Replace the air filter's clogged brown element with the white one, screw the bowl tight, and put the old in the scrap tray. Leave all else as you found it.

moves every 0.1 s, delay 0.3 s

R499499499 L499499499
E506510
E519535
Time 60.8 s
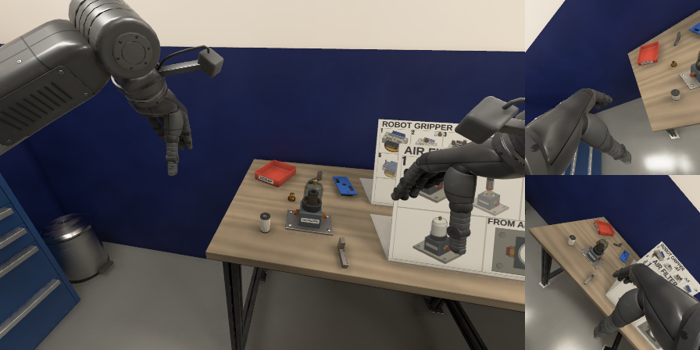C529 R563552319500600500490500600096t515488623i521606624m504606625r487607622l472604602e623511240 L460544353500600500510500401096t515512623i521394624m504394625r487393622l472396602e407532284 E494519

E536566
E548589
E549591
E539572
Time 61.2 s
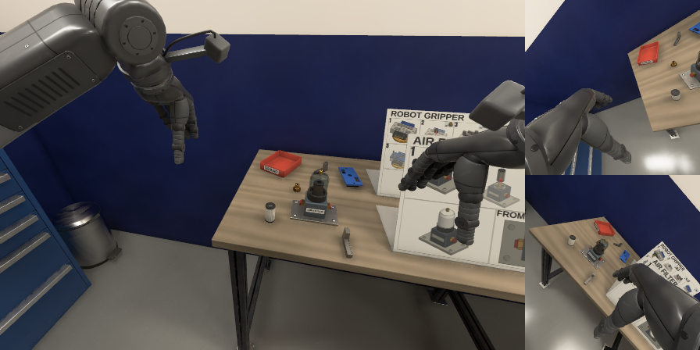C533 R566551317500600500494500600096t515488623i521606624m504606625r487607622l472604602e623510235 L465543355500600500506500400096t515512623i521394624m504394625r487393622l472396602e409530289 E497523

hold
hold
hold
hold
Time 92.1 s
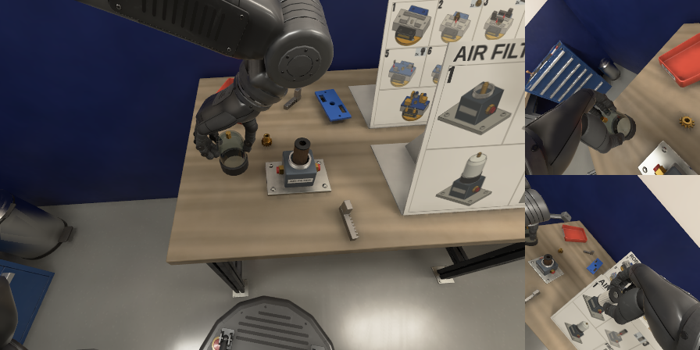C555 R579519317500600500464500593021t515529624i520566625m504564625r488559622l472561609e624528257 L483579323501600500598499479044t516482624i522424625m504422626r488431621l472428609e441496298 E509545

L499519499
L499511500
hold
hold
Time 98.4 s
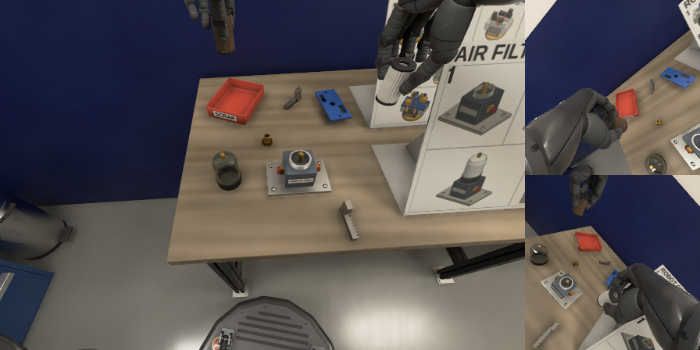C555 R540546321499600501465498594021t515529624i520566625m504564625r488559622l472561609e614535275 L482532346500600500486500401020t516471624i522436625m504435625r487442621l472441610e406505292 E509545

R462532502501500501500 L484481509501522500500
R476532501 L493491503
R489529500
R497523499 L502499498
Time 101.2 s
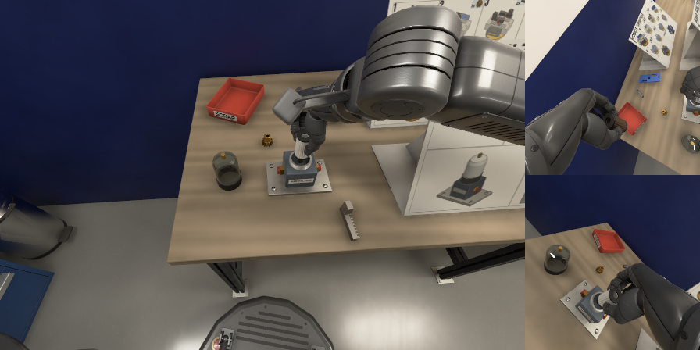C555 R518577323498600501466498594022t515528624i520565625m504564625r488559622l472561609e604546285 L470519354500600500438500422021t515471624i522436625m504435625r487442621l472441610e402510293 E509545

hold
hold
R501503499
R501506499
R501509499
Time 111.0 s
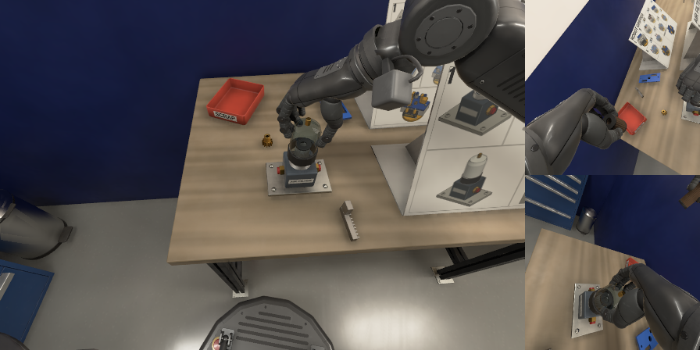C555 R518572322500600500411500546045t515518624i521578625m503578625r487570621l472572609e607551283 L470519354500600500438500422021t516472624i521437626m504436624r487442621l472441610e402510293 E509545

R501503498
R501505498
R500504499
R500503500
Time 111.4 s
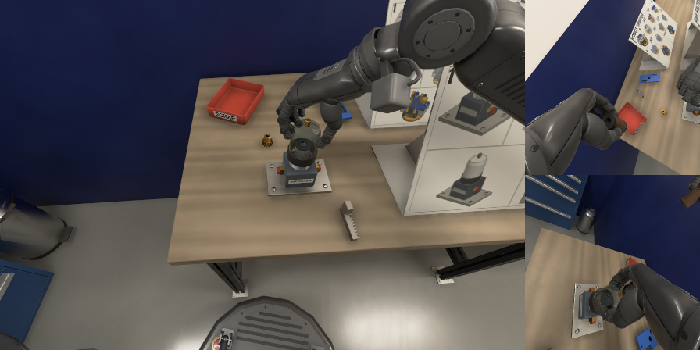C555 R518573322500600501411500546045t515518624i521578625m503578625r487570621l472572609e607552283 L470519354500600500438500422021t515472624i521437626m504436625r487442621l472441610e402510293 E509545

R500502500
R500501499
R501501498
R501500498m502483496r500494498
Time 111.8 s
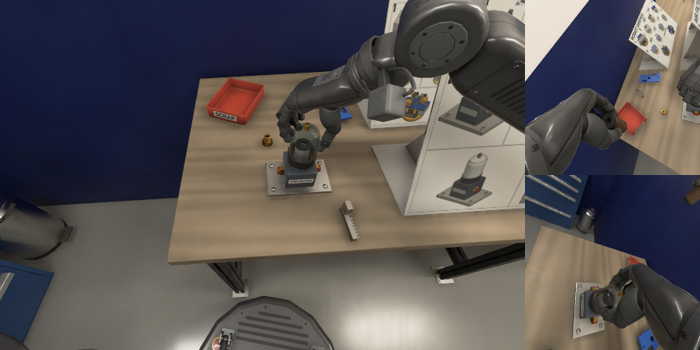C555 R518574322500600501411499546045t515518624i521578625m503578625r487570621l472572609e607553283 L469519354500600500438500422021t515472624i521437626m504436625r487442621l472441610e402510293 E509545

hold
hold
R501500498500505500500
R500500498500513500500r501497500
R500500498500525499500
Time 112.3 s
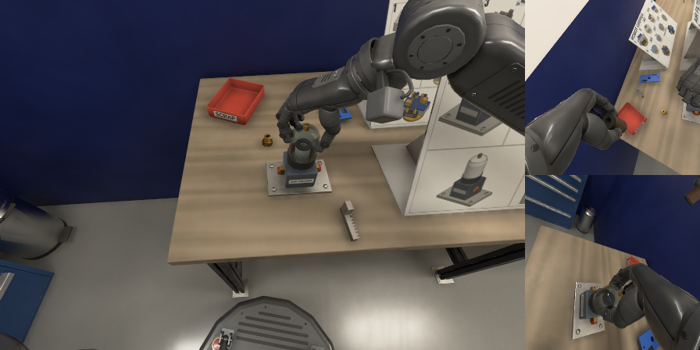C555 R518575322500600501411499546045t515518624i521578625m504579626r487568621l472572609e607553283 L470519354500600500438500422021t515472624i521437626m504436625r487442621l472441610e402510293 E509545

R500501499500537499500
R499501499500548500500r500499500
R499501499501555500500e479478515
R499501500500559500500
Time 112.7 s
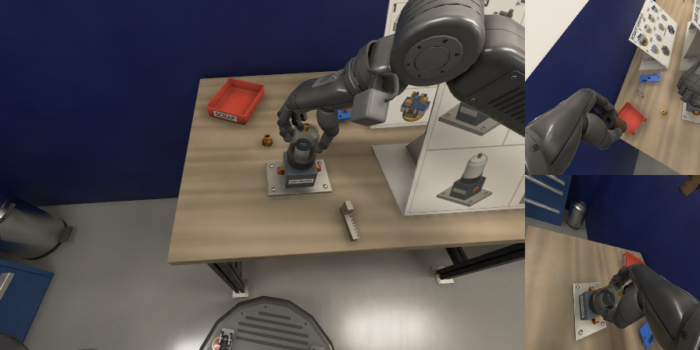C555 R518575322501600501420500560045t514518624i521578625m505579626r487568621l472572609e607551283 L470519354500600500438500422021t515472624i521437626m504436625r487442621l472441610e402510293 E509545

R499501500500561500500e457471523
R499501501500561500500e452456518
R500501501500562499500e448440510
R501501501500561499500e446436501 Le500501500
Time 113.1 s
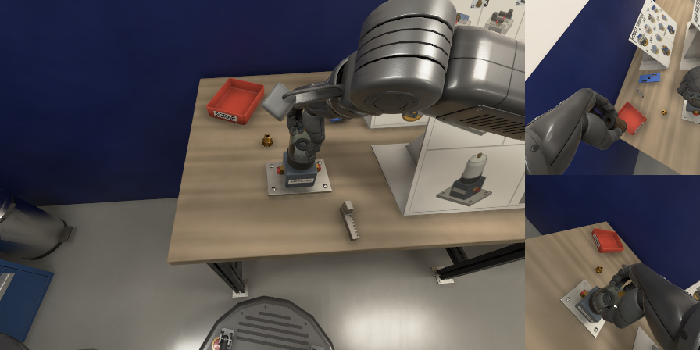C555 R517575323501600500487500599045t514518624i521578625m505579626r487568621l472572609e595541290 L470519354500600500438500422021t515472624i521437626m504436625r487442621l472441610e402510293 E509545

R502501501500562499500e442439495
R502501501500562500500e443448490
R503501501500563500500e443458488
R503500501501562500500t506541485e460491500
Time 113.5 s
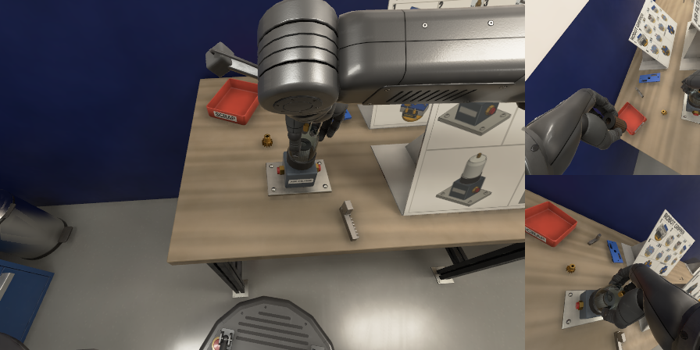C555 R517575324501600500564500577045t514518624i521578625m505579626r487568621l472572609e575518292 L470519354500600500438500422021t515472624i521437626m504436625r487442621l472441610e402510293 E509545

R503500501501561500500e476517511
R504501500500553500500e485519511
R503501499500542500500e475490495
R503500500500526500500e477480489
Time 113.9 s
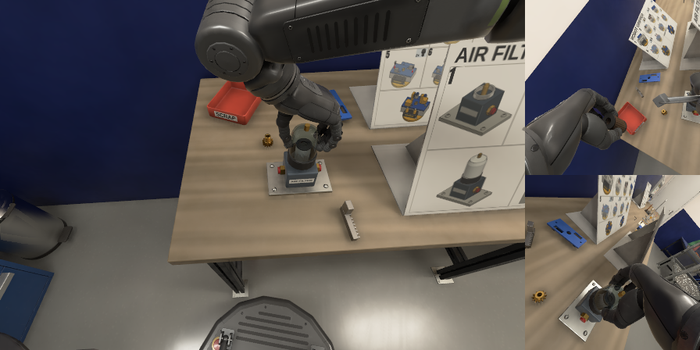C555 R518575325500600500600500504045t514518624i521578625m505579626r487568621l472572609e560511291 L470519355500600500438500422021t515472624i521437626m504436625r487442621l472441610e403510293 E509545

R502500500501512500500
hold
Rt507542485i499474494
hold
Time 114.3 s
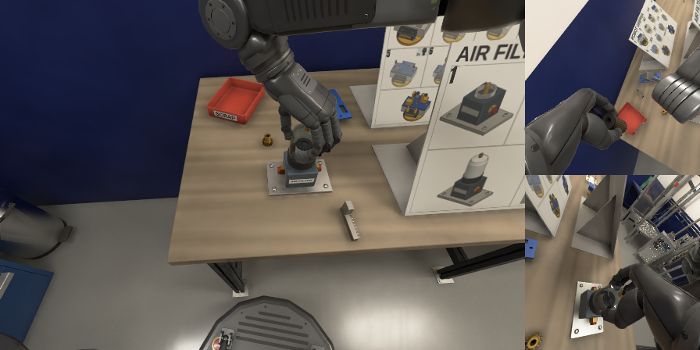C555 R518575324500600499591500457045t514518624i521577625m505578626r487568621l472572609e554508289 L470519354500600500438500422021t515472624i521437626m504436625r487442621l472441610e403510293 E509545

R504500501500495500500t504525494i499486498m500490498r500499500
R508501505501485500500t500502500i500499500m500499500r500499500e512506504
R516502510501476500500t499499500i500501500m500501500r500501500l500501500e524512507
R525505516502472500500t501500500i500502500m501502500r500502500l500502500e531512506
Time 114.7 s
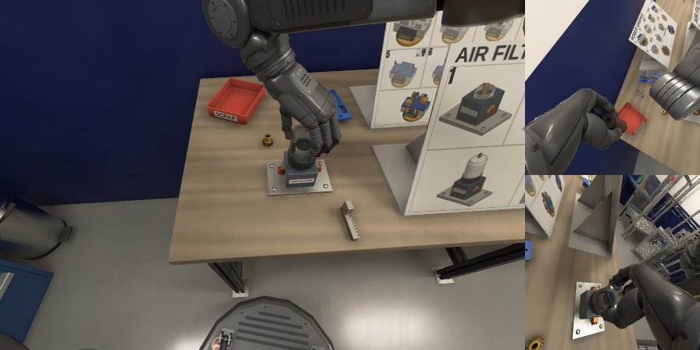C555 R518575324500600499590500456045t514518624i521577625m505578626r487568621l472572609e553507289 L470519354500600500438500422021t515472624i521437626m504436625r487442621l472441610e403510293 E509545

R532506517501472499500t504502500i500504500m500503500r501503500l500503500e531504500
R533505509500471499500t502505500i500504500m500504500r500503500l500504500e533497494
R528502499500471499500t499499500i500508500m500508500r500512500l500512500e534493490 Lt503473490i499519493
R522500491500470499500t497493500i500512500m500512500r500518500l500515500e533492488
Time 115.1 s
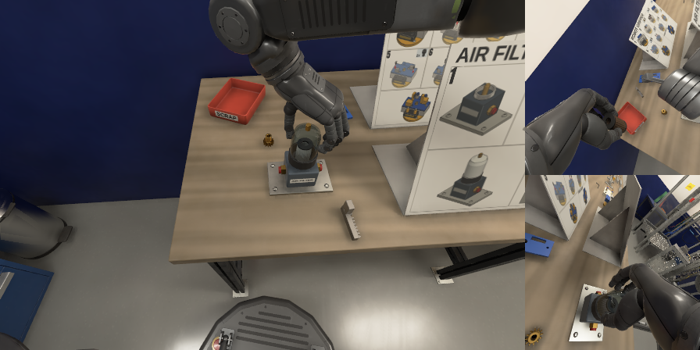C555 R524576329499600501599501485056t514508624i521578625m505579626r487569621l472573609e564510290 L470519355500600500438500422021t515472624i521437626m504436625r487442621l472441610e404510293 E509545

R512499486500470499500t493489500i500512500m500511500r500518500l500514499
R501500482500469500500t489488499i500506500m500505500
R488500481500469500500t488486498i500500499m500500499l500503499
R476500485500468500500t492483497i500498500
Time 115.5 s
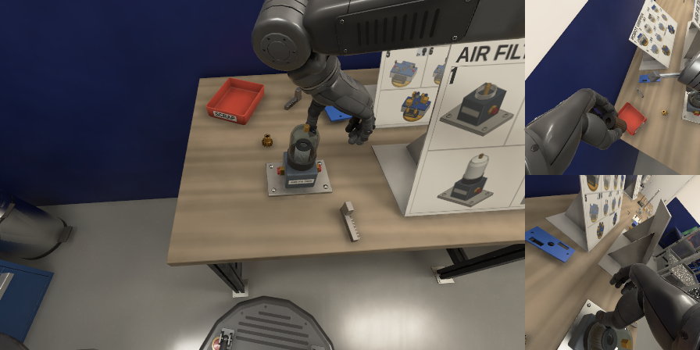C555 R534577330500600500598500522064t523511625i521589626m504589626r487584622l472588609e576507285 L470519354500600500438500422021t515472624i520437626m504436625r487442621l472441610e402510292 E509545

R468499494501469499500t498481497r501501500
R465499505501470499500t503486498e490500503
R467500514500471499500t506493499e490502505
R473500522500472500500t507499500e496507506
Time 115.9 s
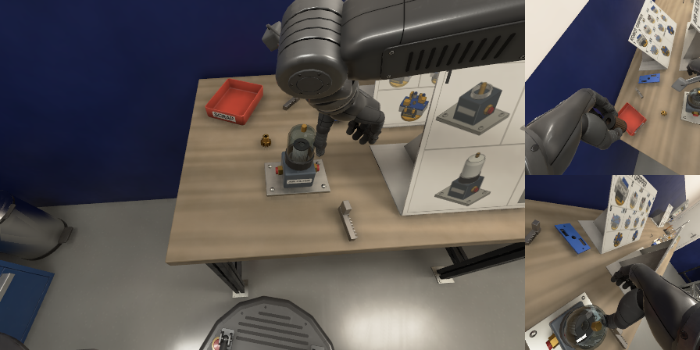C555 R532577325499600500584501555071t508505624i521591625m504591625r487591622l472592608e580506284 L469519354500600500438500422021t515472624i520437626m504436625r487442621l472441610e401510293 E509545

R481499526500472500500t507503501e503509505
R491500527500472500500t506506502e513512503
R501499526501471500500t504508502e521513500
R510500521501471501500t498510501e531513495
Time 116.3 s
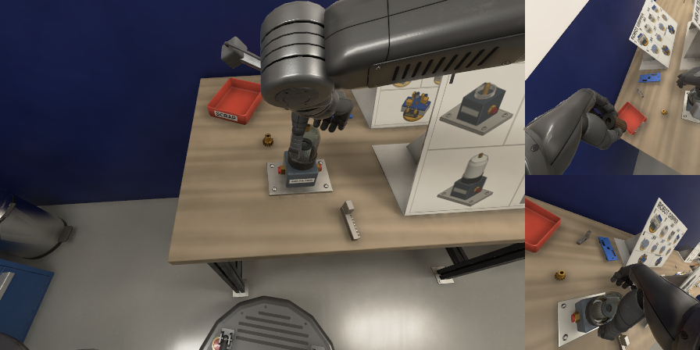C555 R518577331500600500552500586085t512492622i521591626m504591625r488592622l472593608e579508286 L470519354500600500438500422021t515472624i520437626m504436625r487442621l472441610e403510293 E509545

R517500511500471501500t493510501
R521501498500471500500t489508501
R518502485500470500500t486500500
R510503473500469500500t484490500
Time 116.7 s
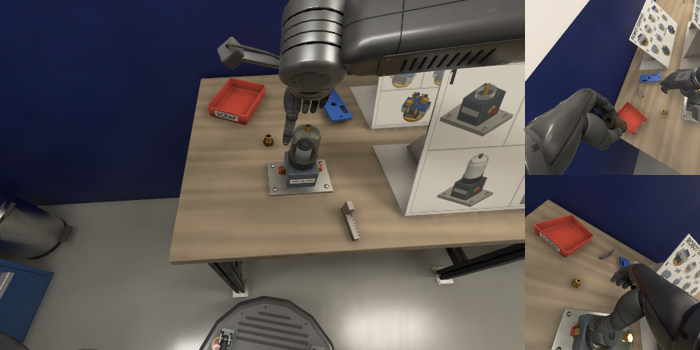C555 R517577339500600500520499598080t529497623i521591626m504591625r488592622l472593608e585511286 L470519355500600500438500422021t515472624i520437626m504436625r487442621l472441610e403510293 E509545

R497503465501469501500t484481499e527510487
R484501464501469501500t493479498e516507492 L498497496500500500500
R474500470501470501500t499485498
R468501480500471500500t504491499
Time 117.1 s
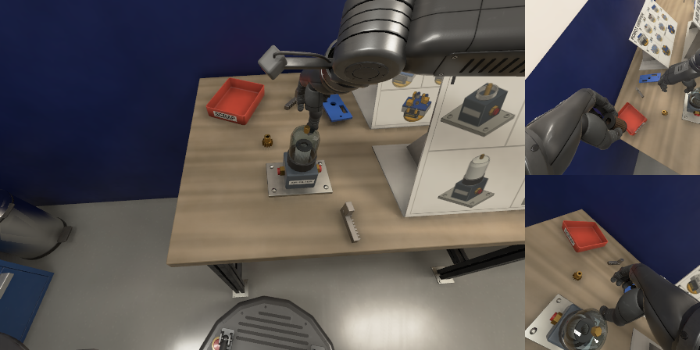C556 R522577337501600500483501599058t514519624i521591626m504591625r488592622l472593608e597516279 L470519354500600500437500422021t515472624i520437626m504436625r487442621l472441610e402509292 E509545

R468501490500471500500t505496500
R469500499500471500500t507500501
R474500507500472500500t505506501
R482500515500472500500t500510501
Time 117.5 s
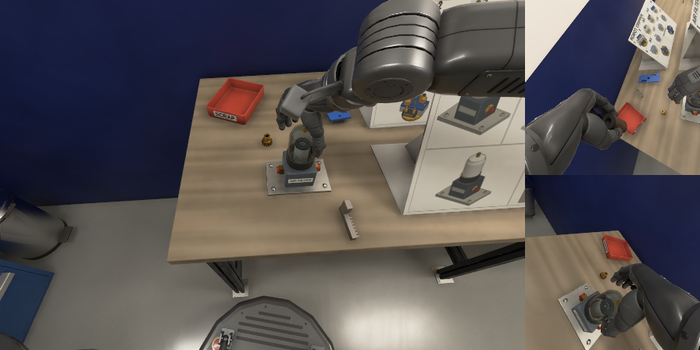C555 R514578327500600501445500584081t506495622i521591626m504591625r488592622l472593608e601519280 L469518354500600500438500422021t515472624i520437626m504436625r487442621l472441610e402510293 E509545

R493500518500471501500t493511501 Lt501473491m500511496
R506501518500470501500e500527509
R519502513499470500500t483503500
R529503502499470500500t481494499
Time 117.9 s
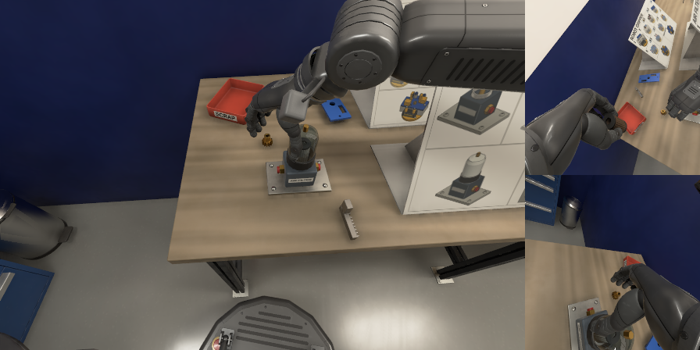C555 R502577328501600501415500553079t529497623i521591626m504591625r488592622l472593608e596527288 L470519355500600500438500422021t515472624i520437626m504436625r487442621l472441610e403510294 E509545

R533504489499469501500t484484498
R529501474499470502500t495480499
R519499465500471501500t502485499 Lt502474491i500517494m502510496
R507499463500471500500t505492500e504508499
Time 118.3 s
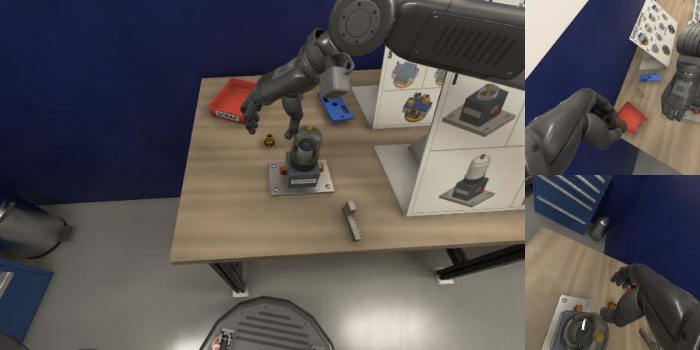C555 R506577332502600501403501522058t511519624i521591626m504591625r488592622l472593608e597533288 L470519354500600499438500422021t514473624i520437626m503436625r487442621l472441610e404509293 E509545

R498500466500471500500t506497500 Lt502475492m501509496
R491501469499471499500t507502501
R486499471499471499500t506506501
R483498472499471500500t502509501 Lt502475491
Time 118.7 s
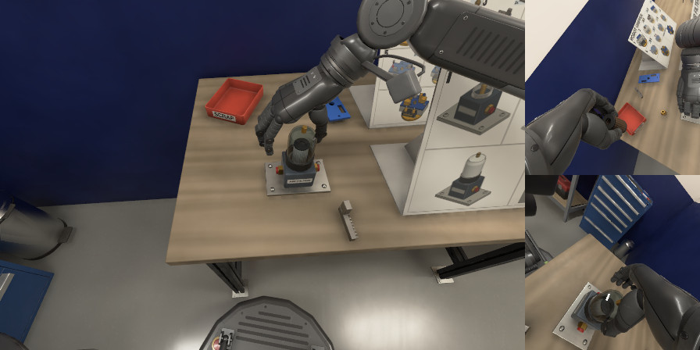C555 R513578320500600501403500477082t507495622i521591626m504591625r488592622l472593608e600540287 L469518354500600500438500422021t514473624i521437626m504436625r487442621l472441610e402510293 E509545

R480497482499471500500e469500516
R475497502500471499500t494506500
R479496522500471499500e447494520 Lt502473490i499518493m501510496
R496496538500471499500t490498500e450495516 Lt502472490
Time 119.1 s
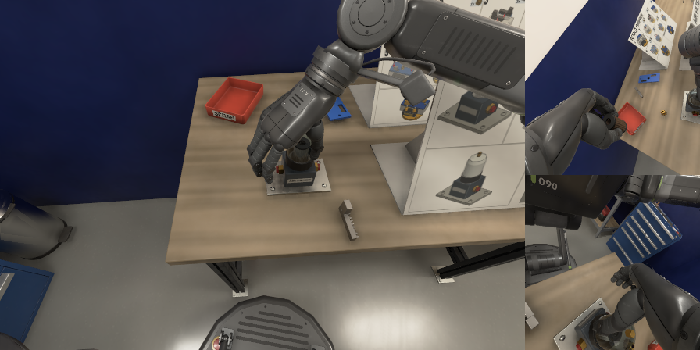C555 R509577309499600501419500442078t520499623i521591626m504591625r488592622l472593608e592542292 L469518354500600500437500422021t514473624i521437626m503436625r487442621l472441610e402509293 E509545

R523496541500471499500t493494499e467495509
R547497528500472500500t497495500e493498502
R550497513500477500500t501498501e508494497 L503498497
R535497504500486499500t503499501e507490497
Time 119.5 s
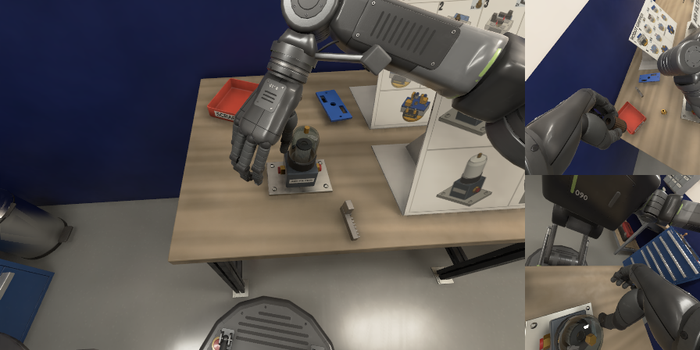C555 R504577318500600501447501415071t514505624i521591626m504591625r488592622l472593608e576541298 L470519355500600500438500422020t514472624i521437626m503436625r487442621l472441610e403510293 E509545

R513498500e501490498
R502499499
hold
hold
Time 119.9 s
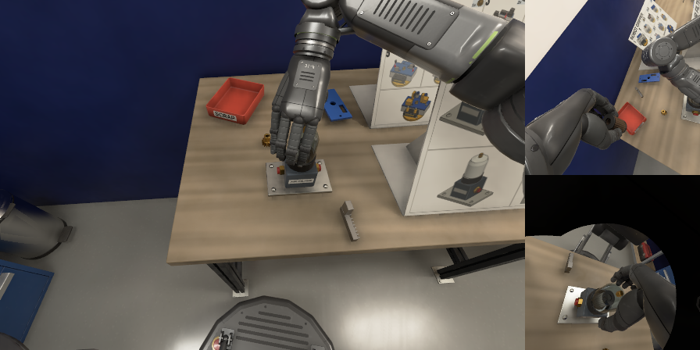C555 R519576323499600500471500404074t514502625i521591626m504591625r488592622l472593608e577537297 L470518354500600500437500422020t514472624i521437626m503436625r487442621l472441610e402509293 E509545

hold
hold
hold
R502500496
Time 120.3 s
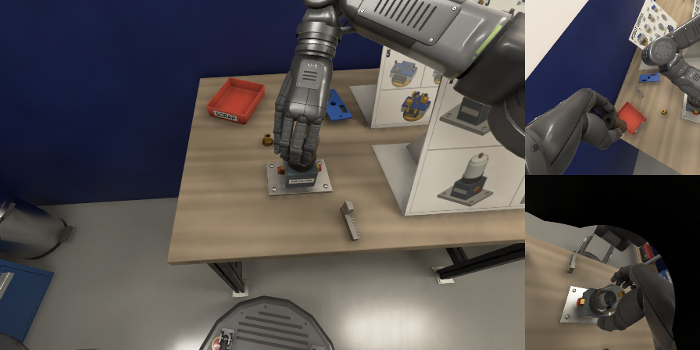C555 R519576323500600500471500404074t515502625i521591626m504591625r488592622l472593608e578537297 L470519354500600500438500422020t514472624i521437626m503436625r487442621l472441610e403509293 E509545

R504502492
R508504484
R510505478
R507504474
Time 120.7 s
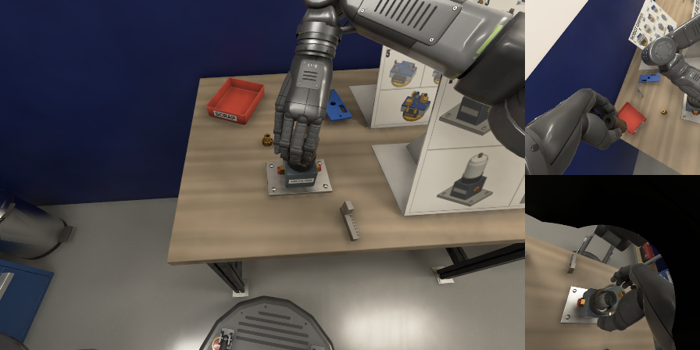C555 R519576323500600500471500404074t515502625i521591626m504591625r488592622l472593608e579537296 L470519354500600500437500422020t514472624i521437626m503436625r487442621l472441610e403510293 E509545

R501502474
R495500476e509500496
R491499478e504499498
R485499482t496506501e497498501 Lt503473490
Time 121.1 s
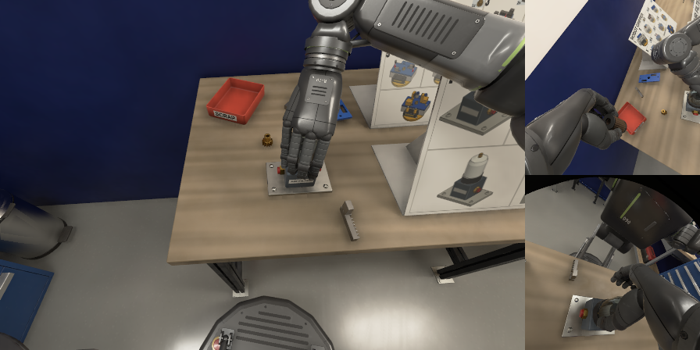C555 R522578315500600501471501404076t516500624i521591626m504591625r488592622l472593608e586539294 L470519354500600500437500422020t514472624i521437626m503436625r487442621l472441610e402509293 E509545

R481499486t493507500e490499504
R478498487t489506500e487498505
R475497490t487502499e483497506
R470496506t486498499
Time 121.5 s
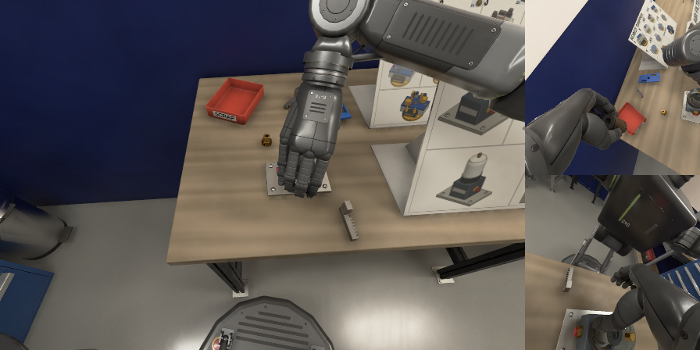C555 R519578307500600501470501405075t524501625i521591626m504591625r488592622l472593608e586538294 L469518354500600500438500422020t514472624i521437626m503436625r487442621l472441610e402509293 E509545

R469496524t491496499
R483496540t495495499
R505496544t501495500e477499505
R530496535t505497501e500498500
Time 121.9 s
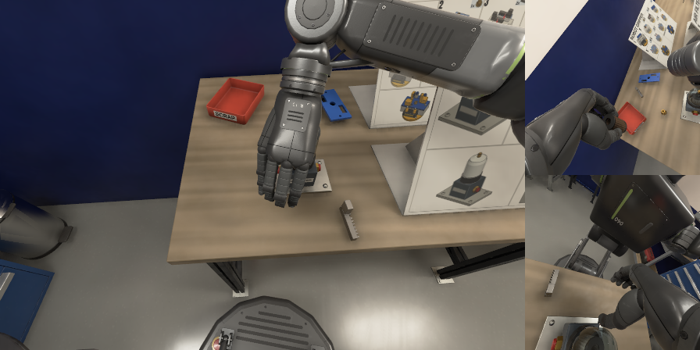C555 R511578305500600500470500405068t513508624i521591626m504591625r488592622l472593608e582537296 L469519354500600500438500422020t514472624i521437626m503436625r487442621l472441610e402510293 E509545

R543497521t506499501e518498495 Lt504472490
R535498509
R518498503t502500500
hold
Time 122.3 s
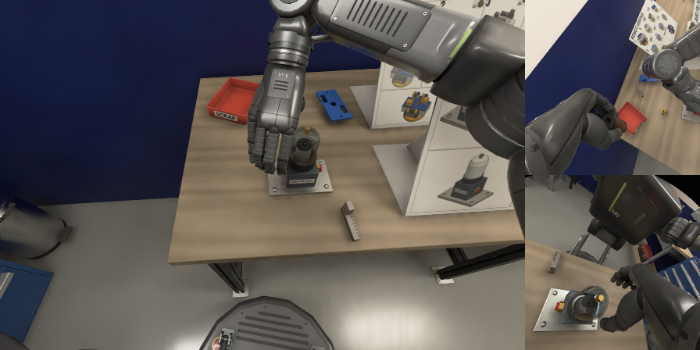C555 R511576320500600500471500404074t511503624i521591626m504591625r488592622l472593608e573537298 L470519354500600500438500422020t514472624i521437626m503436625r487442621l472441610e403509292 E509545

R500499500
hold
hold
hold
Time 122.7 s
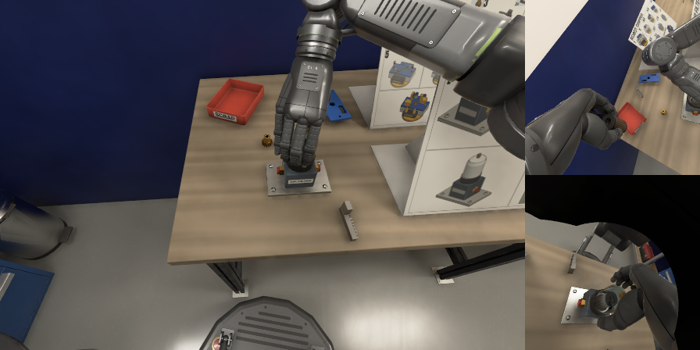C555 R519576323500600500471500404074t515502625i521591626m504591625r488592622l472593608e578538297 L470519354500600500437500422020t515472624i521437626m503436625r487442621l472441610e402510293 E509545

R501499498500501501500t500504500i500495500m500494501r500494500l500495501
R501499499500503501500t500510500i500490500m500489501r500489500l500489501
R501499499500506500500t500511500i500489500m500488500r500488500l500488501
R501499499500509500500t500510500i500489500m500488500r500488500l500488500
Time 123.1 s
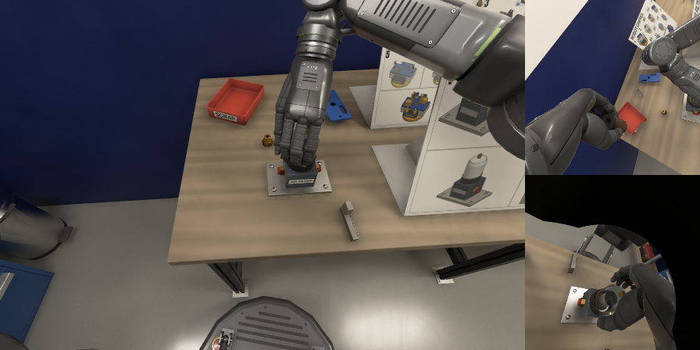C555 R519576323500600500471500404074t515502625i521591626m504591625r488592622l472593608e578538297 L470519354500600500438500422020t515472624i521437626m503436625r487442621l472441610e402510293 E509545

R500499498500517500500t500510500i500488500m500487500r500488500l500488500
R501499498500527500500t500509500i500488500m499500500r500489500l500494500e523499492
R501499498500543500500t500501500i500499500m499498499r500496500
R501500499501555500500t501503499i500499499m500498498e548495477
